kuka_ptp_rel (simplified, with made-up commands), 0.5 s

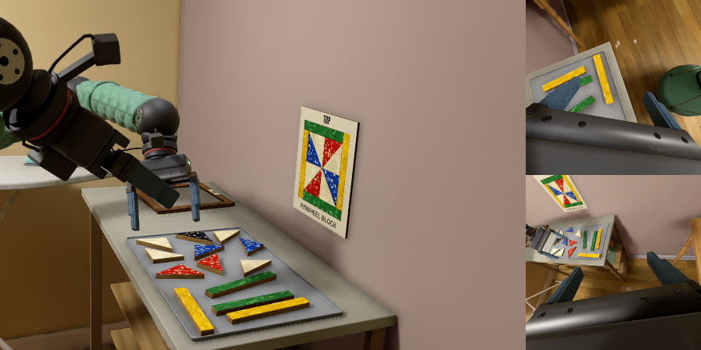R joints -6 76 65 124 -75 93 17, 466 -569 372, 74 32 -60, 31 -94 -12, 110. L joints 108 26 -90 110 -66 59 -41, 626 -166 174, -6 -54 -84, -84 48 -25, 110. Torso joints 467. Base. Camera 311 -1188 540, 44 87 -24, 90 -44 7

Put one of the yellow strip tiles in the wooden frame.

R: PTP_REL {A1 0.02, A2 0.07, A3 0.02, A4 0.03, A5 0.03, A6 -0.02, A7 0.08}
L: PTP_REL {A1 -4.45, A2 -2.03, A3 -3.34, A4 -2.29, A5 -2.68, A6 -17.05, A7 21.18}
